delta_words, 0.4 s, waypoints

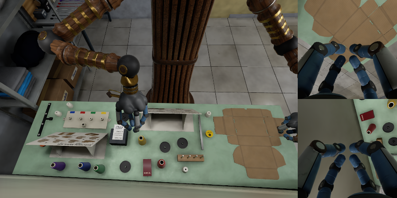R -102 688 223, -2 85 -52, 92 22 32, 20, tips 0 -20 178, 20 0 179, 0 20 179, -20 0 179. L 712 894 244, 0 100 0, -100 0 6, 20, tips 0 20 179, 20 0 179, 0 -20 179, -20 0 179. Base. Camera 1975, -4 89 46, 100 5 0

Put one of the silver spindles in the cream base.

R left 26 down 88 away 69 tipaway 20 ccw 19 tipleft 8t500500500i500500500m500500500r500500500 L right 0 tipaway 0 close 1t500500500i500500500m500500500r500500500 B500500500
